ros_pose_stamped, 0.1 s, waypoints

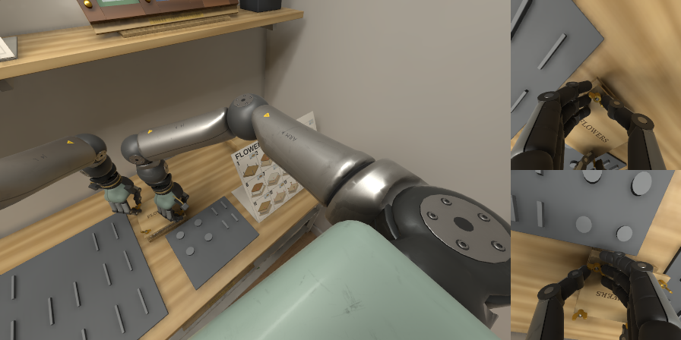R 562 1 70, 0 0 -100, -41 91 0, 15, tips 0 -17 145, 23 14 147, 0 16 147, -23 14 146. L 675 132 71, 0 0 -100, 73 -68 0, 14, tips 0 17 145, 23 -15 146, 0 -15 147, -23 -14 146. Base. Head -34 49. Camera 122 -44 692, 54 -37 -75, -56 -83 0
right_pose: {position: {x: 0.5618, y: 0.0013, z: 0.0705}, orientation: {x: -0.209, y: 0.978, z: 0.000, w: 0.001}}
right_gripper: {position: 0.0150}
right_thumb: {thumb_x: 0.0000, thumb_y: -0.0168, thumb_z: 0.1451}
right_index: {index_x: 0.0230, index_y: 0.0143, index_z: 0.1468}
right_middle: {middle_x: 0.0000, middle_y: 0.0160, middle_z: 0.1468}
right_ring: {ring_x: -0.0230, ring_y: 0.0141, ring_z: 0.1464}
left_pose: {position: {x: 0.6753, y: 0.1320, z: 0.0712}, orientation: {x: 0.917, y: 0.399, z: 0.002, w: 0.001}}
left_gripper: {position: 0.0138}
left_thumb: {thumb_x: 0.0000, thumb_y: 0.0170, thumb_z: 0.1454}
left_index: {index_x: 0.0230, index_y: -0.0148, index_z: 0.1464}
left_middle: {middle_x: 0.0000, middle_y: -0.0146, middle_z: 0.1466}
left_ring: {ring_x: -0.0230, ring_y: -0.0143, ring_z: 0.1465}
base: {forward: 0.0000, left: 0.0000, turn_left: 0.000}
head: {pan: -0.593, tilt: 0.850}

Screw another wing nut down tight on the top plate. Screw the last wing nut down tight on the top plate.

right_pose: {position: {x: 0.5628, y: 0.0029, z: 0.0715}, orientation: {x: 0.141, y: 0.990, z: 0.002, w: 0.003}}
right_gripper: {position: 0.0000}
right_thumb: {thumb_x: 0.0000, thumb_y: -0.0148, thumb_z: 0.1441}
right_index: {index_x: 0.0230, index_y: 0.0148, index_z: 0.1470}
right_middle: {middle_x: 0.0000, middle_y: 0.0120, middle_z: 0.1458}
right_ring: {ring_x: -0.0230, ring_y: 0.0144, ring_z: 0.1465}
left_pose: {position: {x: 0.6743, y: 0.1321, z: 0.0707}, orientation: {x: 0.998, y: 0.058, z: 0.003, w: 0.001}}
left_gripper: {position: 0.0117}
left_thumb: {thumb_x: 0.0000, thumb_y: 0.0161, thumb_z: 0.1449}
left_index: {index_x: 0.0230, index_y: -0.0140, index_z: 0.1471}
left_middle: {middle_x: 0.0000, middle_y: -0.0143, middle_z: 0.1469}
left_ring: {ring_x: -0.0230, ring_y: -0.0145, ring_z: 0.1465}
base: {forward: 0.0000, left: 0.0003, turn_left: -0.001}
head: {pan: -0.591, tilt: 0.850}
